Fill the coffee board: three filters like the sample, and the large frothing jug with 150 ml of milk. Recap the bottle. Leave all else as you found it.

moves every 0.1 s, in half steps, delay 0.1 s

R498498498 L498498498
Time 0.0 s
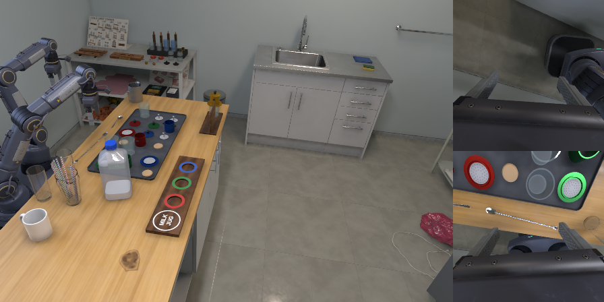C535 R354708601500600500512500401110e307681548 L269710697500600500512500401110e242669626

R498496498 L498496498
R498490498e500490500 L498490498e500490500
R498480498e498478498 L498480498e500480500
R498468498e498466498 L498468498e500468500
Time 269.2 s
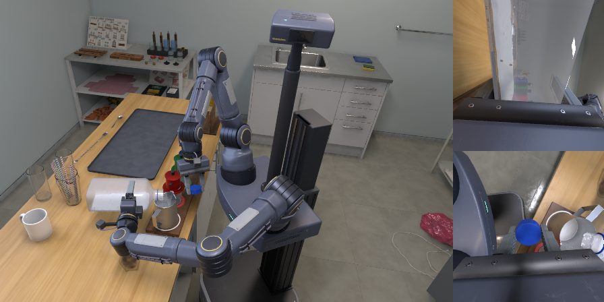C535 R486711482510597476407500463043e496611559 L428713481489500599504400501089e506693398

L500502502502498486500
L498508502503498472500
L500510502504500466500
L502508500504500466500
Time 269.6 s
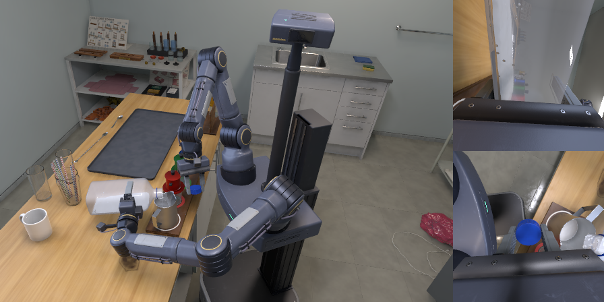C535 R486711482510597476407500463043e496611559 L427714481488500599492400499089e506693398

L502502500504500466500
L502500502504500466500
L497496512505498472500
L489494523505496478500
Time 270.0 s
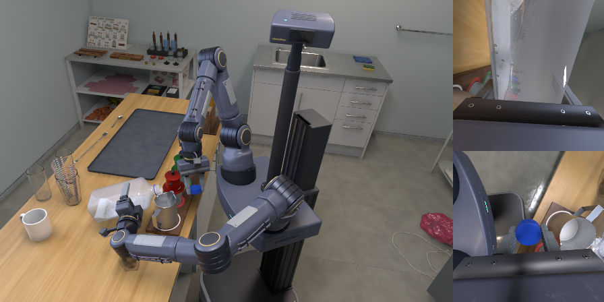C535 R486711482510597476407500463043e496611559 L427715481488500599468405496089e505691399

L477490538507496473500
L468486553510494463500
L463486560511492457500
R502498502 L462486562511490455500
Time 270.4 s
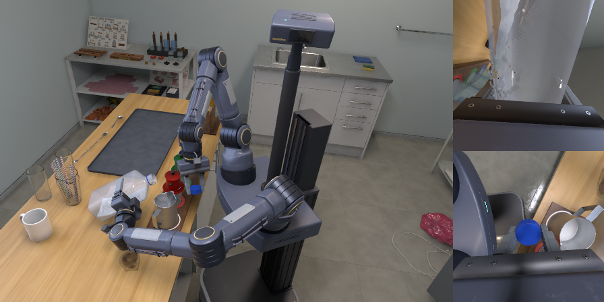C535 R486711482510597476407500463043e496611559 L422713489484497599447416489089e501690403

R498488504 L463486558511490455500
R487476507 L463486560511490455500
R461470520502498502500 L463488560511490457500
R434470532505494505500 L463488560511490457500
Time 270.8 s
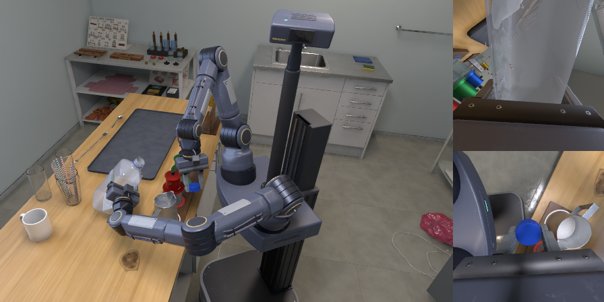C535 R484708483510597476407500463043e497611561 L413711501476496597424439479089e495688411

R412470542507492505500 L463488560511490455500
R404468543507494505500 L463486558511492455500
R400466546507494505500 L463488560511492455500
R400464546509492505500 L463488560511490455500
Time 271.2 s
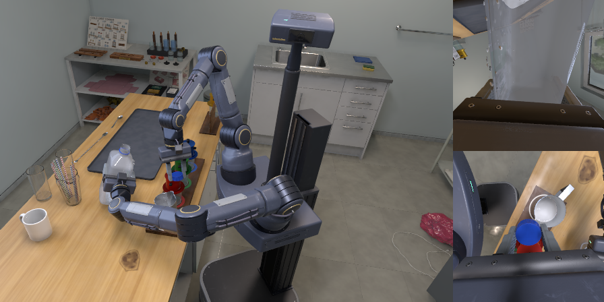C535 R465702491508598481409499458043e496611564 L405709514470497595410470470089e489686420

R402466547509492505500 L468490553509490461500
R402466545507494505500 L472496545508492467500
R402466545507494505500 L483516528505496478500
R402466545507492505500 L492536513503498488500
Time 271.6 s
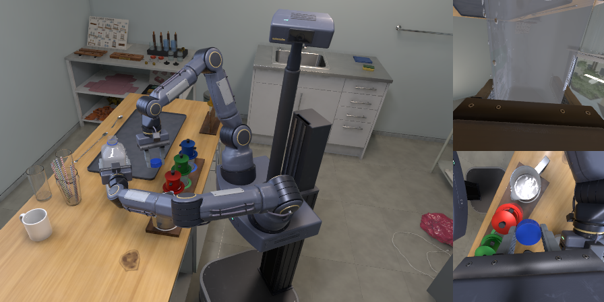C535 R444695501506599487411499453043e492613564 L398708525464500593407497464089e484683431

R402466545507492505500 L500536502
R400464544509492505500 L502526500
R400464544509494505500 L504510498
R404466545507494505500
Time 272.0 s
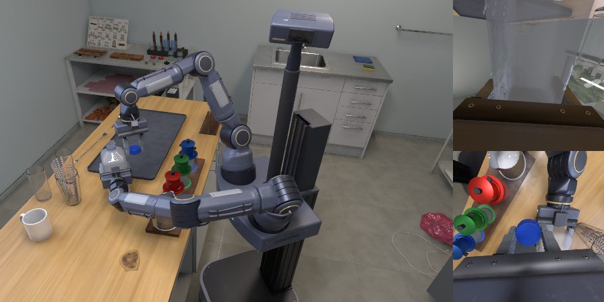C535 R423688510504600493414500448043e485616561 L397715525463500593407500463089e483688434

R404466545507494505500
R410468542507494505500
R430474530505494505500
R455484519503496504500
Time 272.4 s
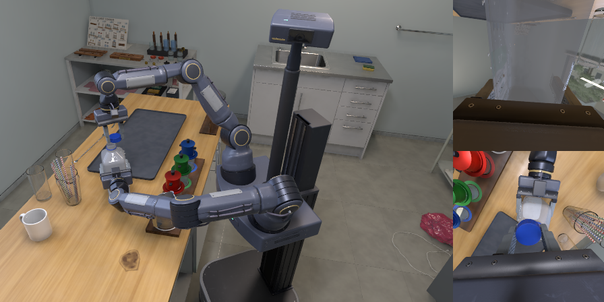C535 R403681520501600498417500445043e474623557 L397715525463500593407500463089e483688434

R481490510
hold
hold
R502498498
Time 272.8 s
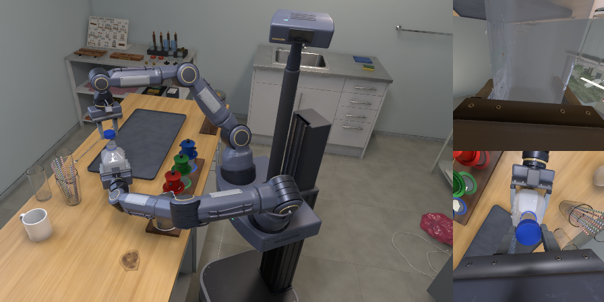C535 R399680522500600500417500444043e470625555 L398715525463500593407500463089e483688434

hold
hold
R504498498
hold
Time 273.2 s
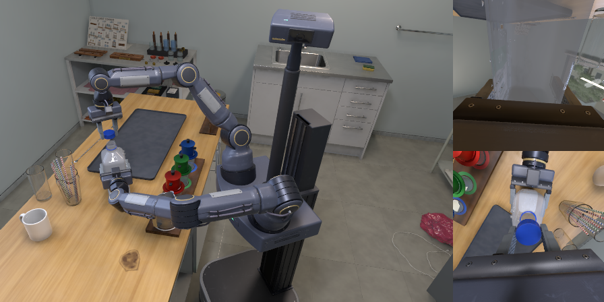C535 R399680521500600500417500444043e470626555 L398715525463500593407500463089e483688434

hold
hold
hold
hold
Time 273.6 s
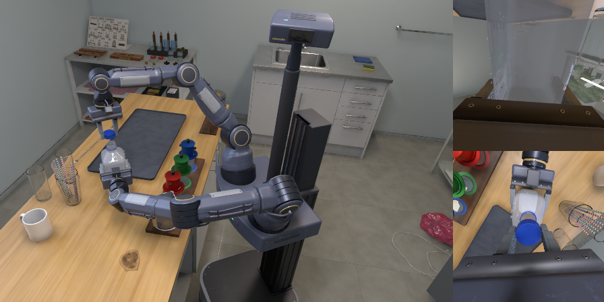C535 R399680521500600500417500444043e470625555 L398715525463500593407500463089e483688434

hold
hold
hold
hold
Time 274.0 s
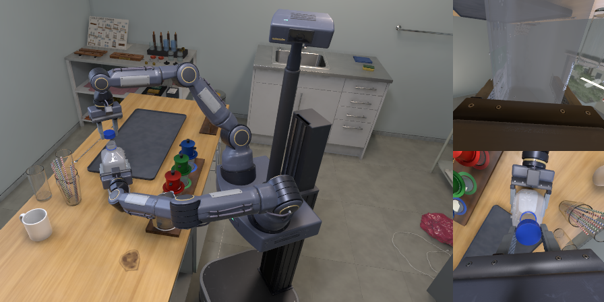C535 R399680521500600499417500444043e470625555 L398715525463500593407500463089e483688434

hold
hold
hold
hold
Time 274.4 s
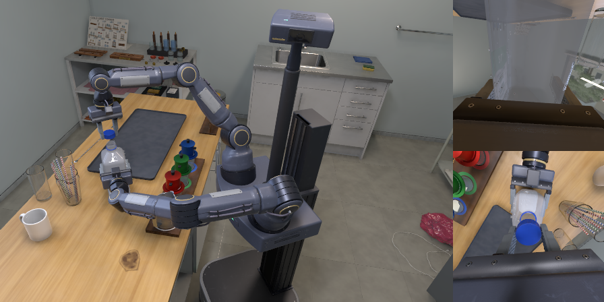C535 R399680521500600499417500444043e470625555 L398715525463500593407500463089e483688434

hold
hold
hold
hold
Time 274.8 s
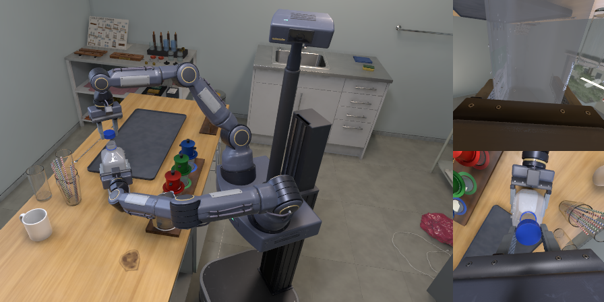C535 R399680521500600499417500444043e470625555 L398715525463500593407500463089e483688434

R502510500
R502520500
R504530502
R504530502
